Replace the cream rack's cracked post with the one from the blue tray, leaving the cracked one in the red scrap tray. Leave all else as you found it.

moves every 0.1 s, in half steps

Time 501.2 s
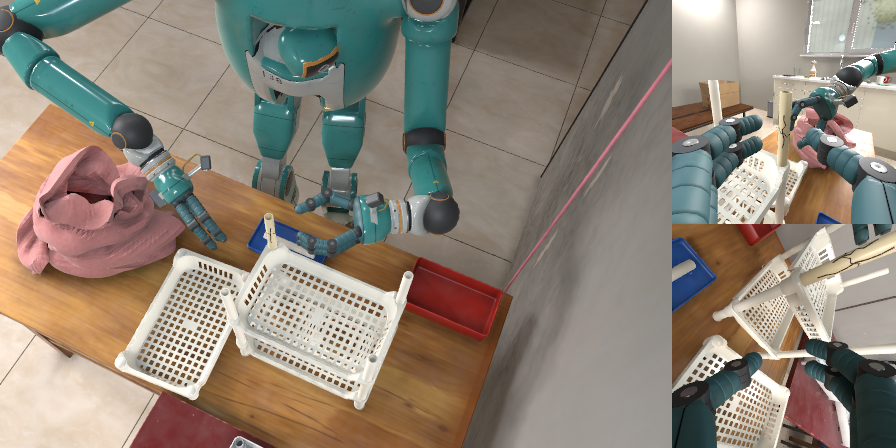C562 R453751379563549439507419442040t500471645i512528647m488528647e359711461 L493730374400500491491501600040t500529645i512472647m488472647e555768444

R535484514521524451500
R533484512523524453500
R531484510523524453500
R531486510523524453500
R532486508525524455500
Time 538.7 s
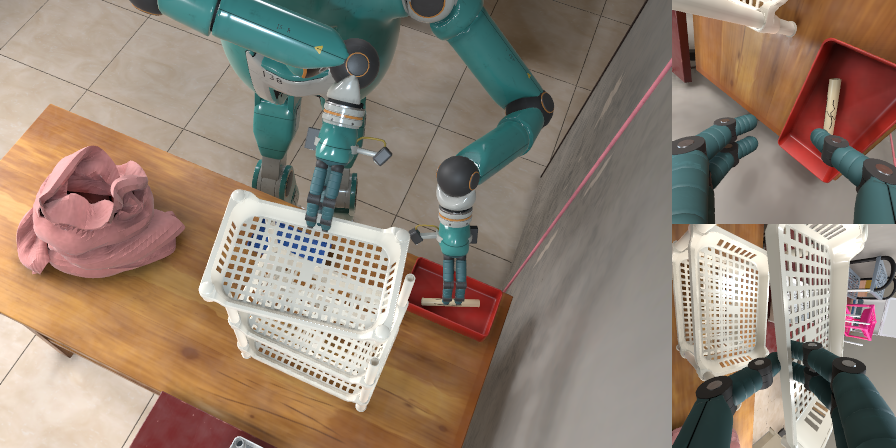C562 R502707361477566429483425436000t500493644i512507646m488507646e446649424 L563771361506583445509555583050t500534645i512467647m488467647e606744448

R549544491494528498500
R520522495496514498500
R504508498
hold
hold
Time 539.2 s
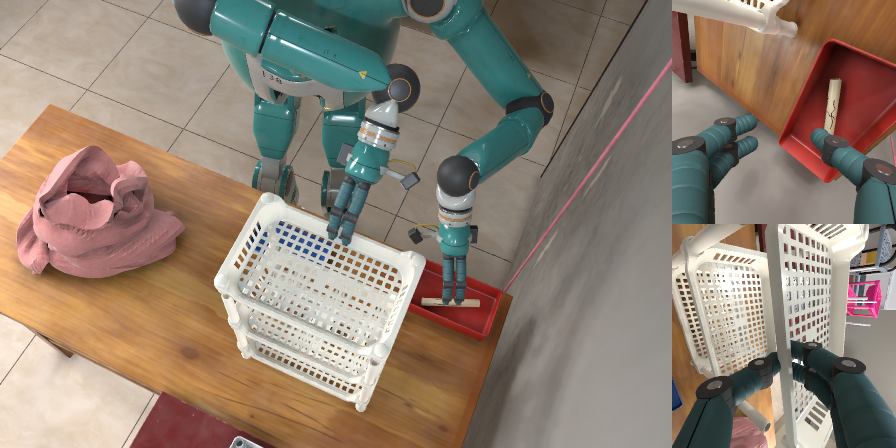C562 R508712360468565431474424440000t500493644i512507646m488507646e458656424 L562770361506583445509555583050t500534645i512467647m488467647e606744448

R500512502498502498500
R500524504496502496500
R500524504500502496500
R498516500504500496500
R502514498
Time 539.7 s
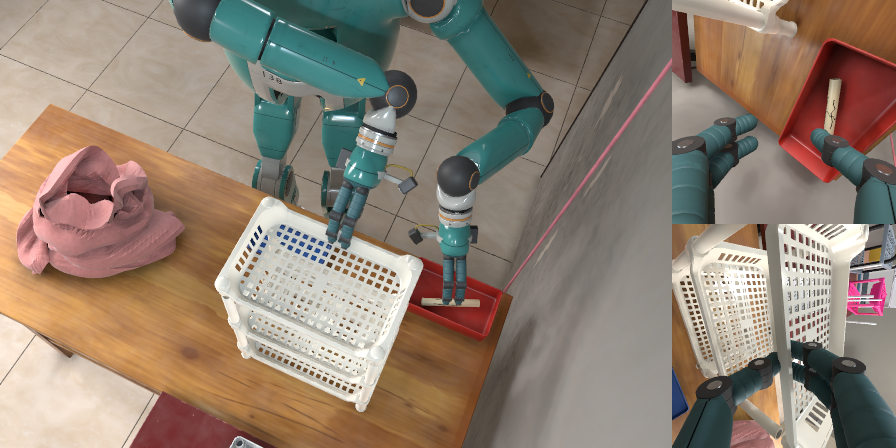C562 R508717360469566432471425440000t500493644i512506646m488507646e457658423 L562771361506583445509555583050t500534645i512467647m488467647e606744448

R502510498i500471481
R498506502e502496502
R494502502
R498500500
R504500496
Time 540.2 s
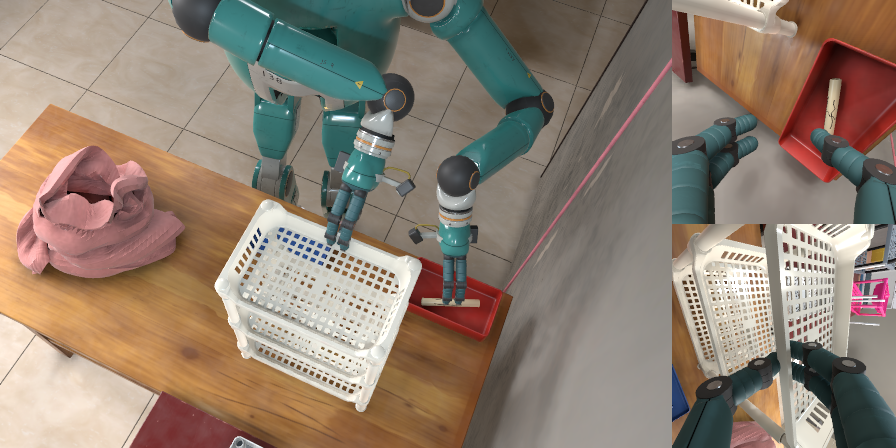C562 R507719360470567432471425440000t500493644i512506646m488507645e457658423 L562770361506583445509555583050t500534645i512467647m488467647e606744448

R500500498
R494500502
R498500500
R504498496
R502498498
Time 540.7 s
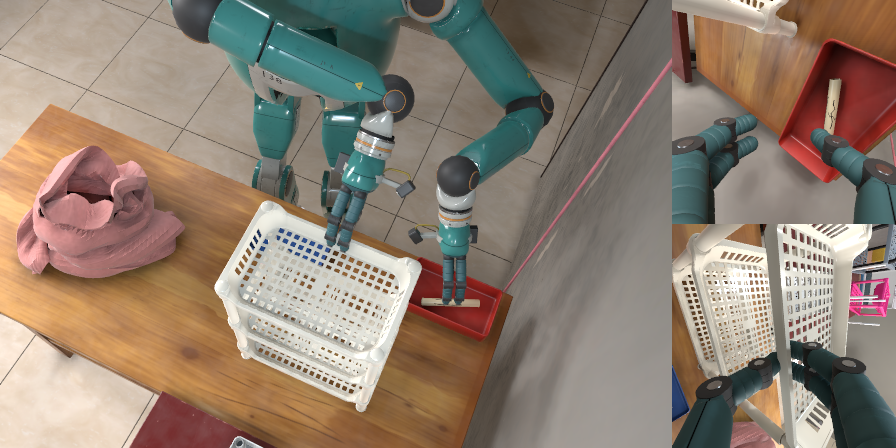C562 R508719360470567432471426440000t500493644i512506646m488507645e457658423 L562770361506583445509555583050t500534645i512467647m488467647e606744448

R496500500
R498500498t500527483i500470480m500475486
R502500496
R500502500
R496504504
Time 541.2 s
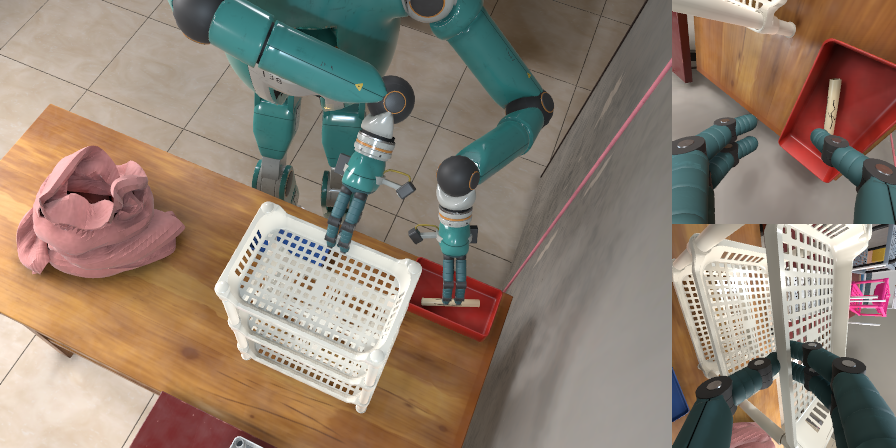C562 R507719360470567432471426440000t500493644i512506646m488507645e457658422 L562770361506583445509555583050t500534645i512467647m488467647e606744448

R500504502
R506502498498500502500
R502502502
R496502504496500502500
R498500502
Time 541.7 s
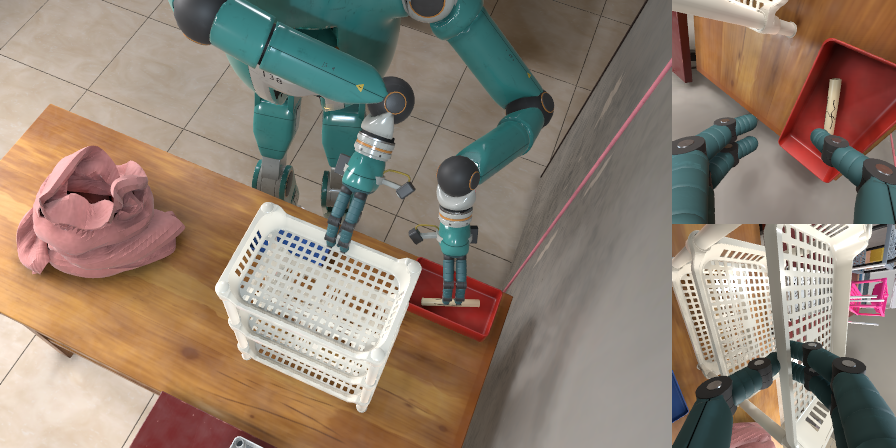C562 R507720360469565431471424441000t500493644i512506646m488507646e457659422 L563771361506583445509555583050t500534645i512467647m488467647e606744448

R506502500496500502500
R506504500
R500506502
R498504502498500500500
hold
